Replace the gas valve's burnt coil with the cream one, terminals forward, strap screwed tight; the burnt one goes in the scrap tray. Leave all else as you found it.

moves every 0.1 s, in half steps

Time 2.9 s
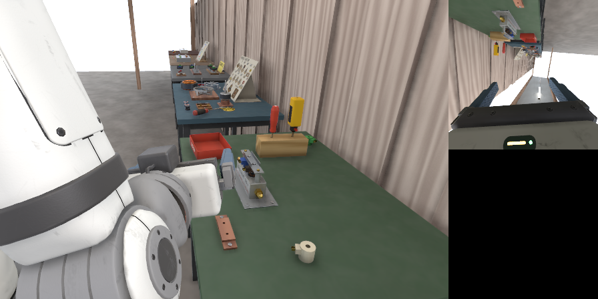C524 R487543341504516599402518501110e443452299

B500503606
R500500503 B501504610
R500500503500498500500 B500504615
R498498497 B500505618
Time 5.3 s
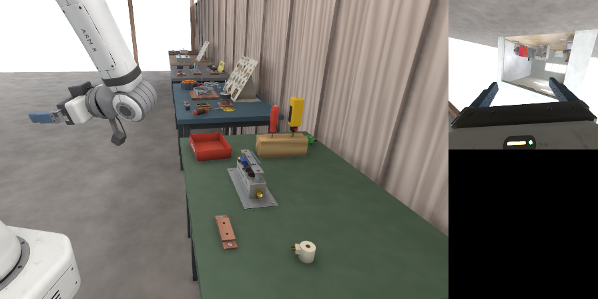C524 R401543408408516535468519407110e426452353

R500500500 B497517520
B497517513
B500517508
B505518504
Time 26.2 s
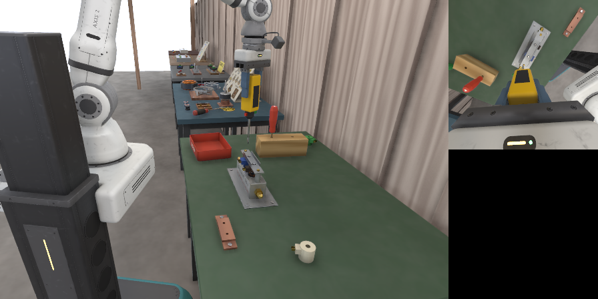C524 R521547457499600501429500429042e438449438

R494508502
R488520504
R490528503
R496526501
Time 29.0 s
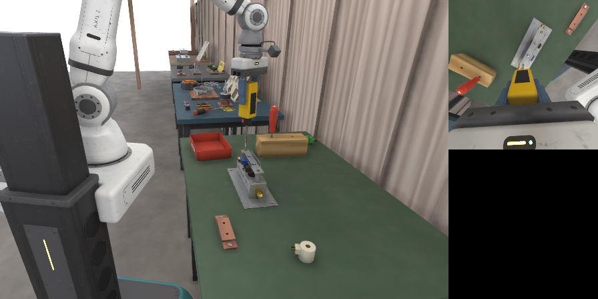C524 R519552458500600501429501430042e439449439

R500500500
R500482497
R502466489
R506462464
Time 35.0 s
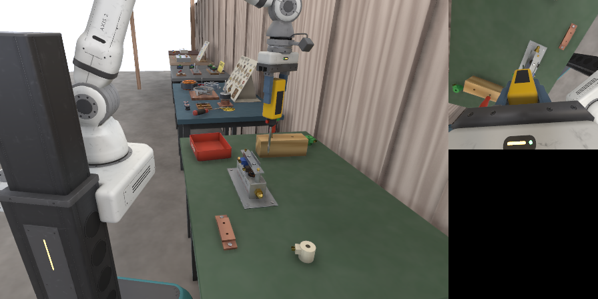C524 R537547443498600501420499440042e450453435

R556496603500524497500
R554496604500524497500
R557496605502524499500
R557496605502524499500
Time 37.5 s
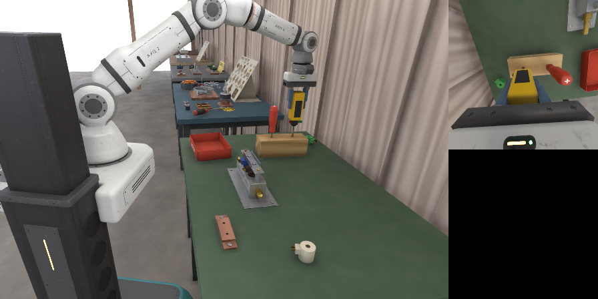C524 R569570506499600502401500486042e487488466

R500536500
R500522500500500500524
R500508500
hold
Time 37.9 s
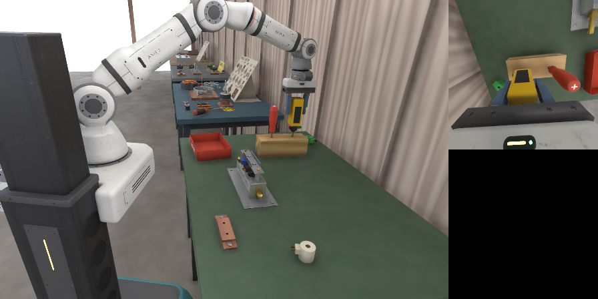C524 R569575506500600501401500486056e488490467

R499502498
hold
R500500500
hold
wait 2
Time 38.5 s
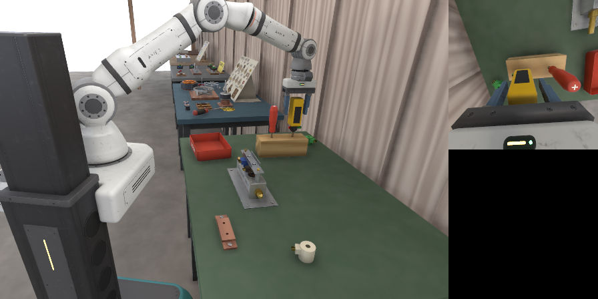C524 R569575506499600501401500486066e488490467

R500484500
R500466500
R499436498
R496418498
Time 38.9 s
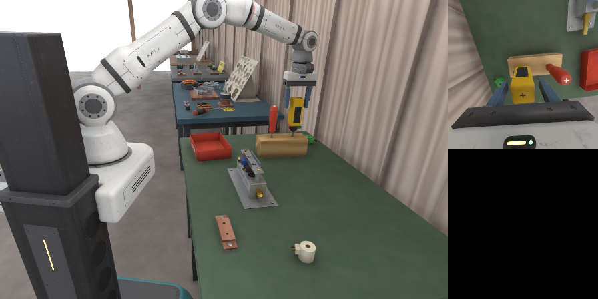C524 R569566506500600501401500486066e487488466

R494410495
R485422486500500500460
R462456461500498500460
R436492436500498500460
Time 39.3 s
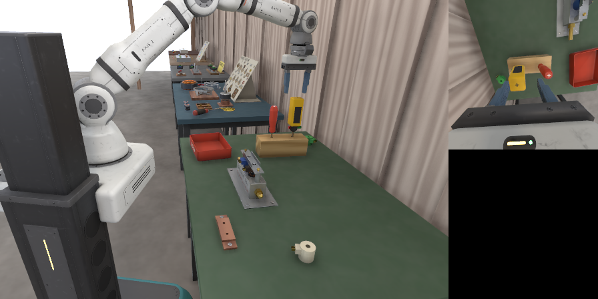C524 R564554501500600502401500485054e482480463

R422522424500498500461
R420538425498496501500
R424552427
R428558429498498501500
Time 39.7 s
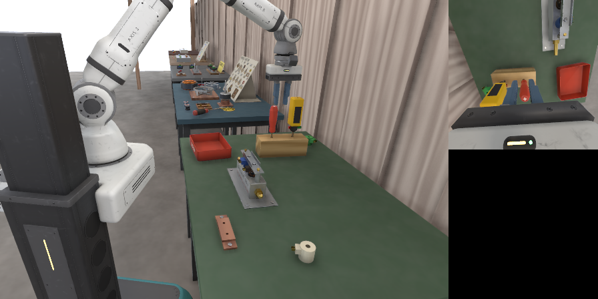C524 R548562486500600501401500484020e470466455

R428562429500498500500
R429564430500496500500
R428566432
R428566432498498501500
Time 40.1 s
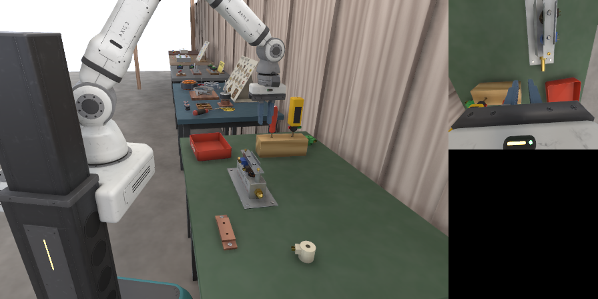C524 R534575471500600501402501482020e463461448

R429564430498498501500
R433562435
R448548449498498501500
R462532466
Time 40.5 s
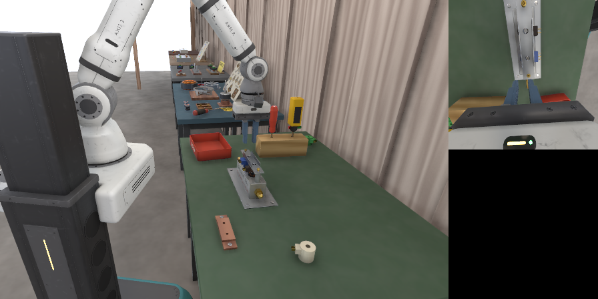C524 R522586459500600500402500481020e460459444

R483516483
hold
R500500500
hold
R499500498
R496508498
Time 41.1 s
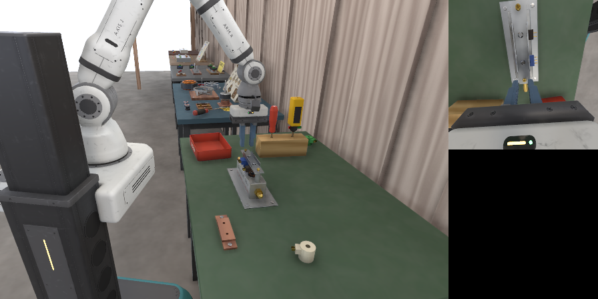C524 R520588457500600500402500480020e460458443

R495514496
R495518496
R499518498502500499480
R500512500
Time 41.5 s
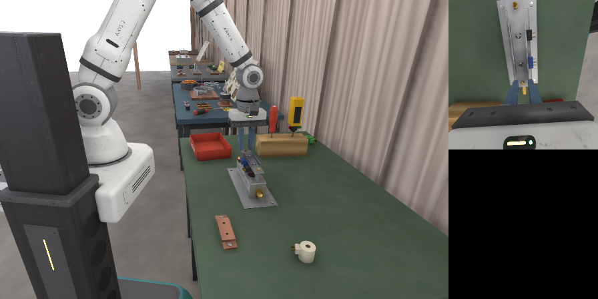C524 R519591457500600500402500480020e462459443

R500506500
hold
hold
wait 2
R500496500
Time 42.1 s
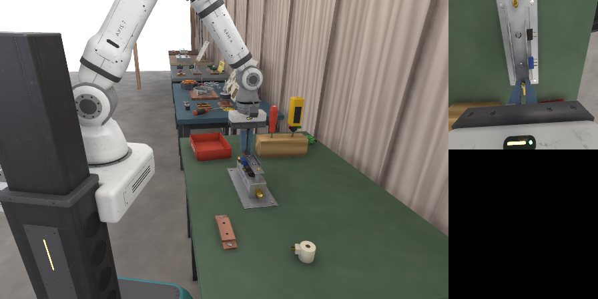C524 R519592457500600500402500481008e462460443

R500488500
R500476500
R498470497
R496472481
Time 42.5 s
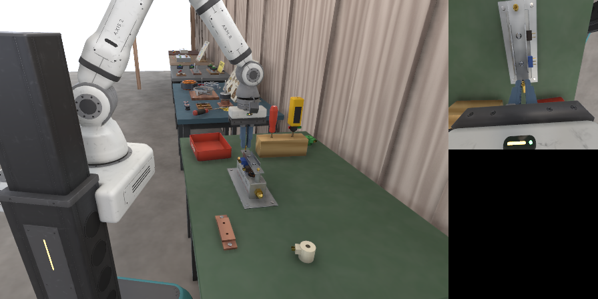C524 R519588457500600500402500480008e460458443

R492478462
R486490431
R479502407498500501500
R476510393
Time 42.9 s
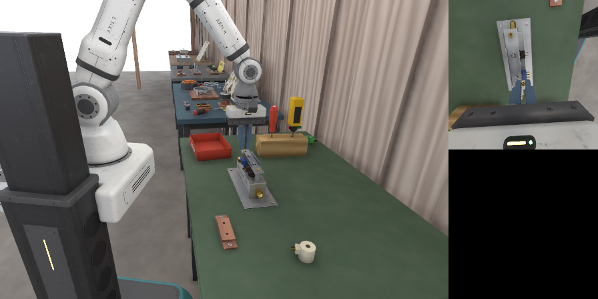C524 R517585444500600501402500480008e456456437

R477514391
R478518392
R476522393
R478528395500500500500
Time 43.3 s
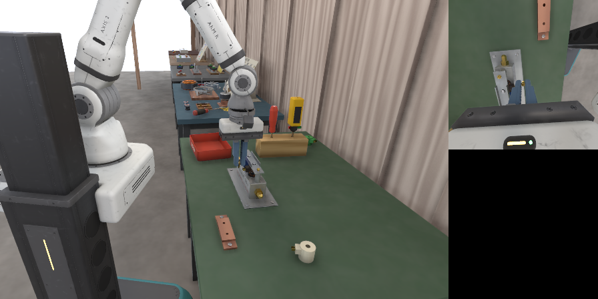C524 R512589422500600500402500481008e456456427

R478532395
R479538397
R479540397498500501500
R478544399
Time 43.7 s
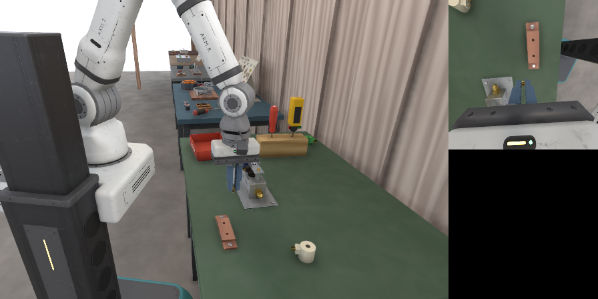C524 R508596401500600501402500481008e460459416

R479546401
R482546414
R486542431
R492526462
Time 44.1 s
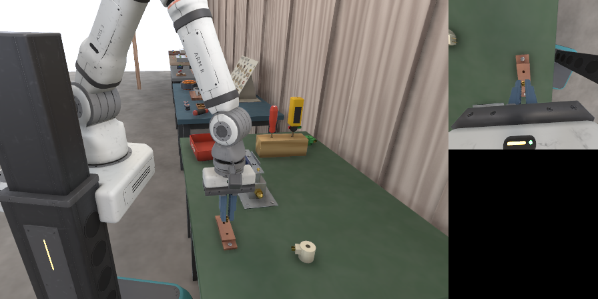C524 R504605383500600501402500481008e464465404

R498510487
hold
R501500502
hold
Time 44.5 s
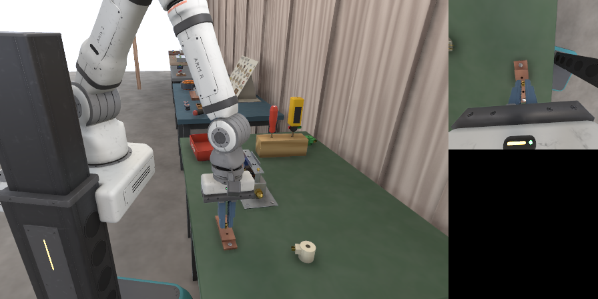C524 R504607381500600500402500481008e465466403

R503506498
R506510495
R506514495
R502514499
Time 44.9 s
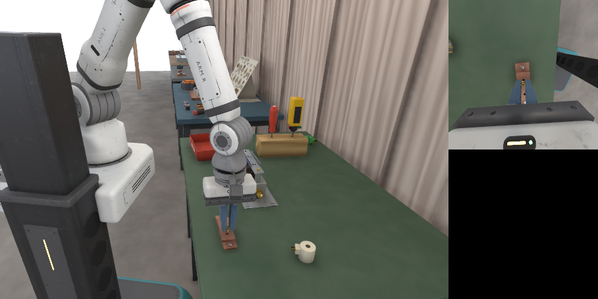C524 R505608380500600500402500481008e466467402

R498514501
R498512501
R500508500
hold
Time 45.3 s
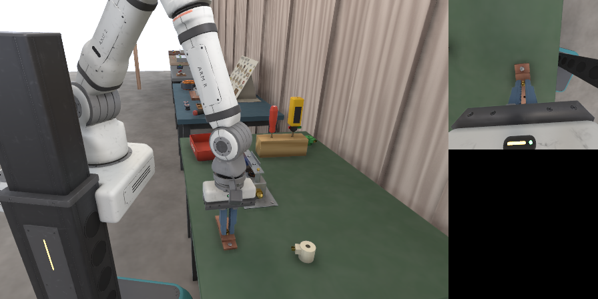C524 R505611380500600500402500481008e468469401

hold
R500502500500500500512
hold
hold
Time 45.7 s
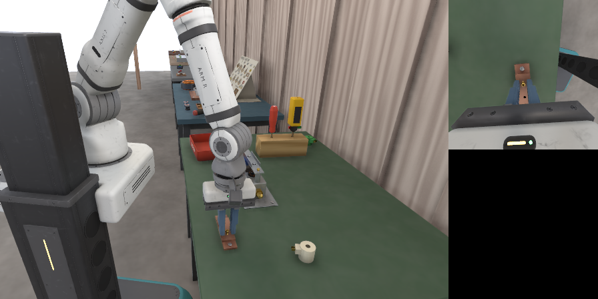C524 R505611380500600500402500481019e468469401

hold
R501490502
R502474503
R511460522
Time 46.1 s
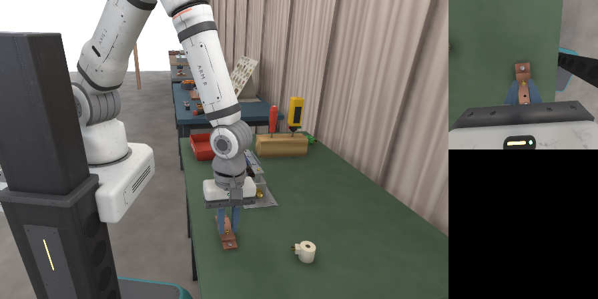C524 R505609380500600500402500481020e467468402

R525456554
R539456580
R547456595
R548456596
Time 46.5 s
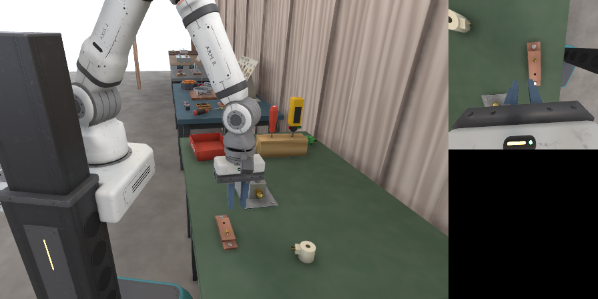C524 R512600395500600500402500481020e464463412

R549458598
R549460598
R548458596
R540464582
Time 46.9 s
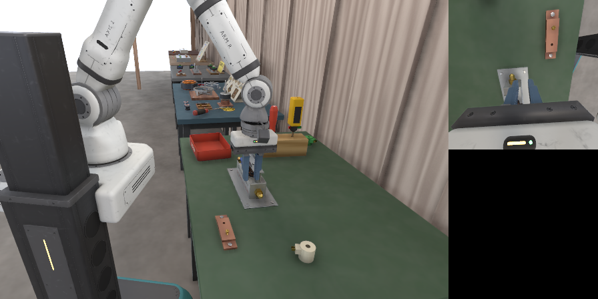C524 R522591415500600500402500481020e463460424

R531474562
R519484536
R508492514
R502498503
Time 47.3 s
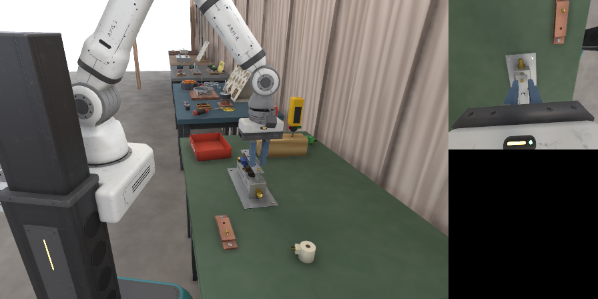C524 R526588424500600500402500481020e463460428

hold
hold
R502508499
R504516499
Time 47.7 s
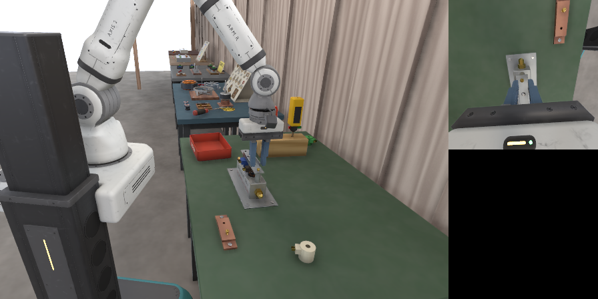C524 R526588424500600500402500480020e464460428

R504518499
R503516500500500500480
R500512500
hold
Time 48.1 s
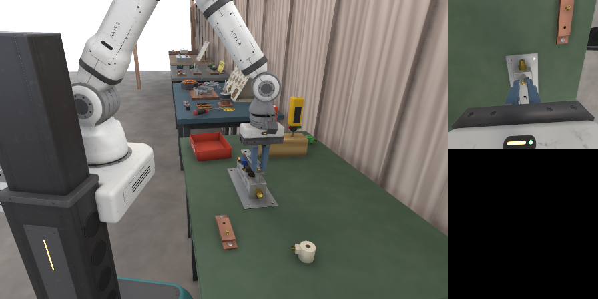C524 R527592424500600500402500481012e466461428

R500502500
hold
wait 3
R500496500
R499488498
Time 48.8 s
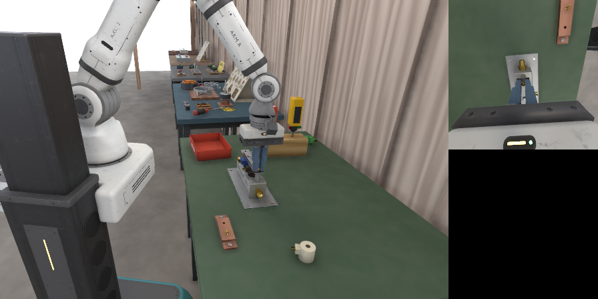C524 R527592424500600500402500481008e466461428

R498478497
R494474492
R476484468
R459500444
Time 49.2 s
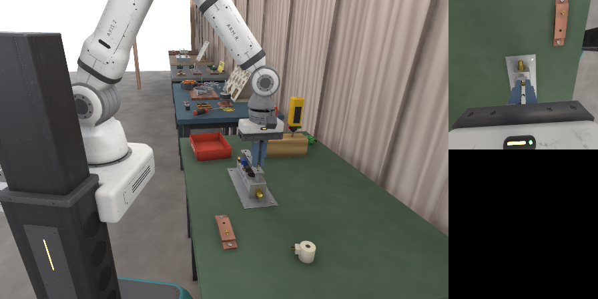C524 R525588421500600500402500480008e462459427

R444518424
R442530421
R445542421
R447550425
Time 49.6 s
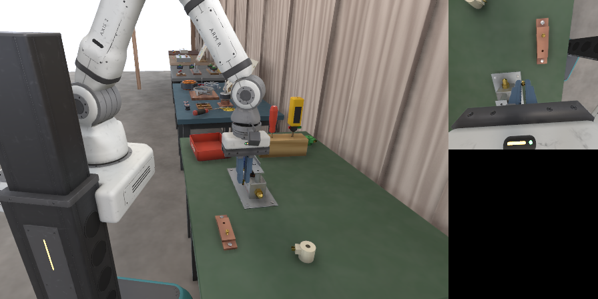C524 R514593405500600501402500481008e460459419

R448560429
R453562435
R465550452
R476534468
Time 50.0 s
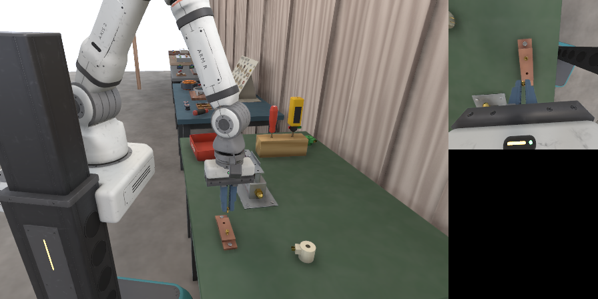C524 R504605392500600501402500481008e464463409

R488516484
hold
hold
hold
hold
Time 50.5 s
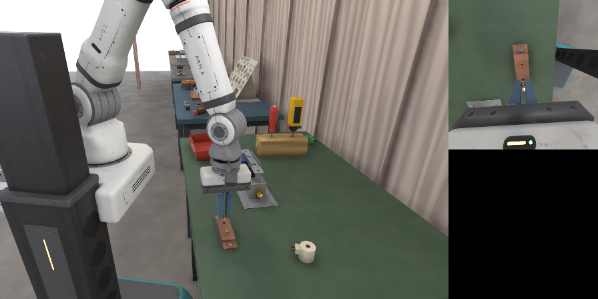C524 R503607390500600500402500481008e465464407

R501504502
R500510503
R500514503
R500514500
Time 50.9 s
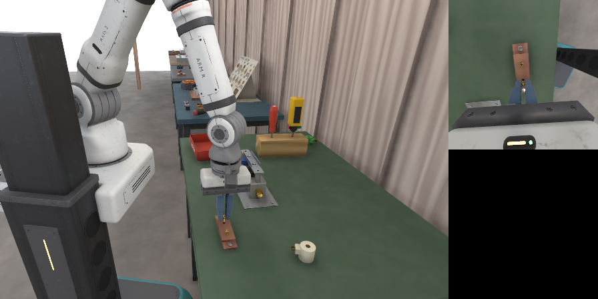C524 R503608390500600500402500481008e466465407

R500514500
R500514500
hold
hold
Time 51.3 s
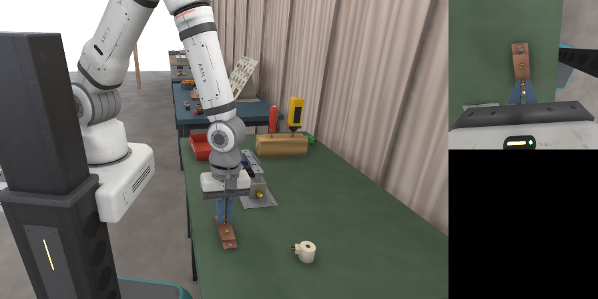C524 R503611390500600500402500481008e468467406

hold
R500502500500500500512
hold
hold
hold
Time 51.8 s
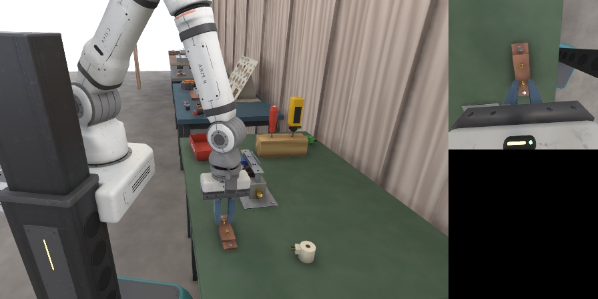C524 R503611390500600500402500481020e468467406

hold
hold
R501490502
R501474502
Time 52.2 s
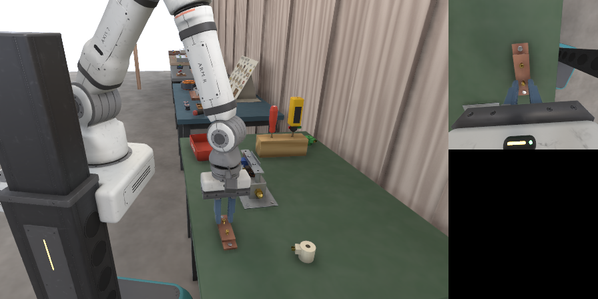C524 R503610390500600500402500481020e468467406

R506458518
R518446544
R529438570500500500522
R536438583
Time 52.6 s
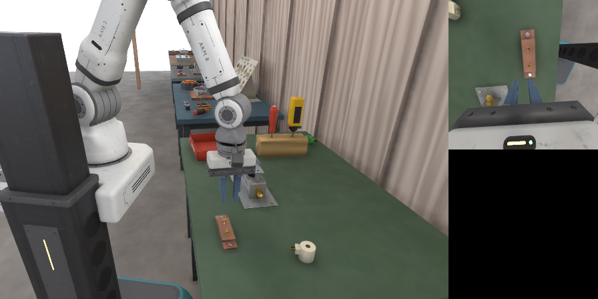C524 R507599400500600500402500481020e462461414

R538442589
R539450590
R540456595
R539464598
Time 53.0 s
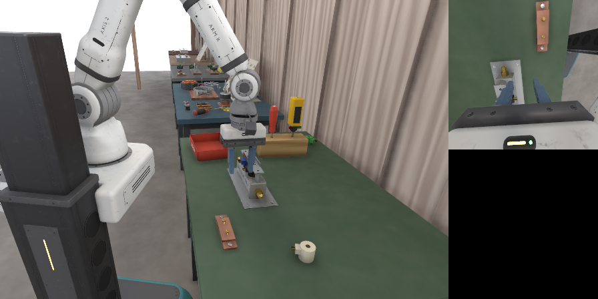C524 R515589419500600500402500481042e457457425

R541472599
R543478602
R538492586
R524508557
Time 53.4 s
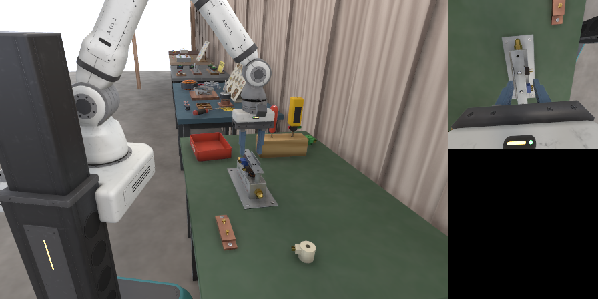C524 R522585437499600500402499481042e459457434

R512516526
R504510509
hold
hold
hold
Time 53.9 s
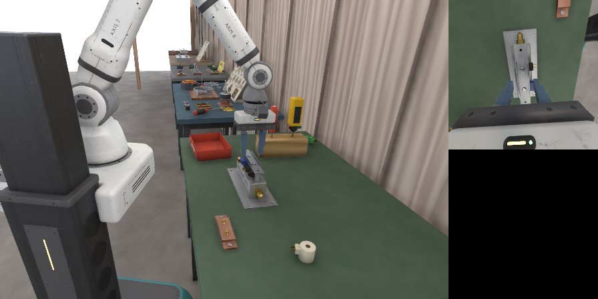C524 R523587440499600500402500481042e461458436

R499506498499500498500
R497514500
R498522501
R498524501500500500460
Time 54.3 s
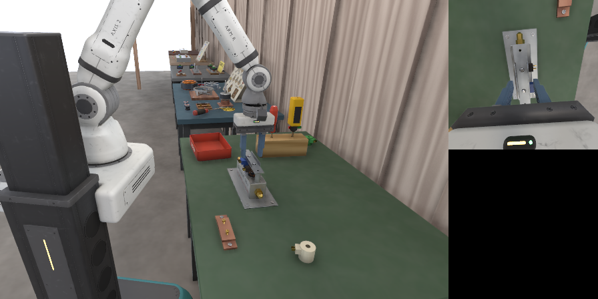C524 R523590440500600500402500481042e463459436

R500518500500500500460
R500510500500500500460
R500504500500500500463
hold
